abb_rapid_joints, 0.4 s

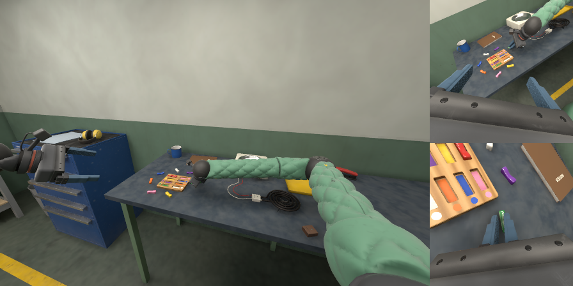R joints 79 58 -87 117 -140 74 32, 821 -309 871, 67 -14 -73, 36 -79 49, 12. L joints 52 38 -26 118 87 -73 144, 735 107 1123, 31 -83 -46, -91 -12 -40, 110. Torso joints 567. Camera 144 -47 1367, 82 -46 -34, -49 -87 0
T_ROB_R: MoveAbsJ [79.3,58.5,-87.0,116.8,-140.4,73.9,32.2], vmax, fine, tool0;
T_ROB_R: g_MoveTo 11.8;
T_ROB_L: MoveAbsJ [52.2,37.8,-25.6,118.0,87.3,-73.2,143.9], vmax, fine, tool0;
T_ROB_L: g_MoveTo 110.0;
Set_torso [566.7];

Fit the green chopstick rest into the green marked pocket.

T_ROB_R: MoveAbsJ [80.2,58.3,-87.8,117.7,-140.0,73.5,34.2], vmax, fine, tool0;
T_ROB_L: MoveAbsJ [52.3,37.7,-25.6,117.9,87.3,-73.3,144.0], vmax, fine, tool0;
Set_torso [565.5];
